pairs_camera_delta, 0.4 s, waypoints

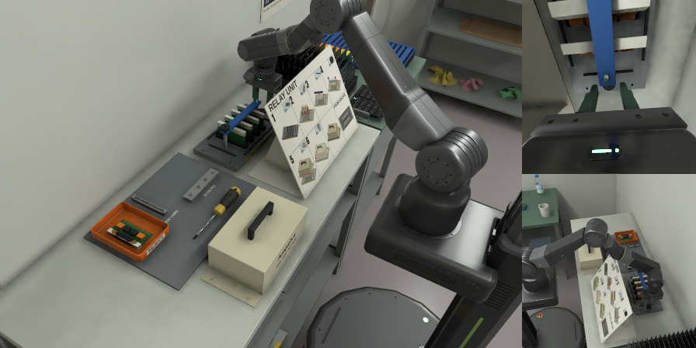R 4 -236 1548, -5 74 67, -86 -38 35, 40. Base. Camera 934, 5 -74 -68

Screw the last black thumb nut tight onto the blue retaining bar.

position x=-2 y=+19 z=+17 rotation rx=+0.3 ry=+0.2 rz=-0.2 | base forward=+0 left=+0 turn_left=+0.0
